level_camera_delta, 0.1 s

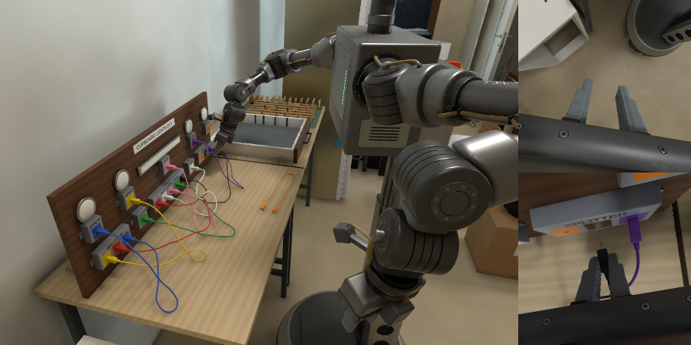R -188 652 1355, -42 90 10, 23 0 97, 12. L 161 470 364, -11 97 23, 91 0 42, 32. Base. Camera 1572, 0 49 87, 100 0 0

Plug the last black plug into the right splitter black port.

R492506502501504500488 L501500500 B500500500
